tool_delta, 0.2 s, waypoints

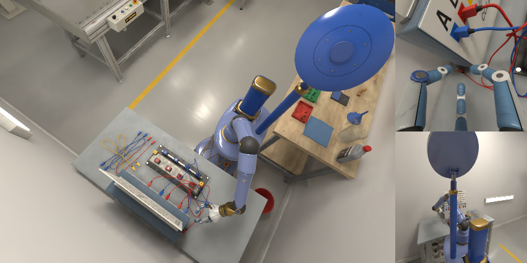R 93 1151 -57, -76 60 -23, 46 76 46, 41, tips 0 -28 147, 25 14 147, -25 14 146. Base. Camera 1315, 7 92 38, 100 -7 0

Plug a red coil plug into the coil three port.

R464507542501504511501t500500500i500500500m499500500 B500500500
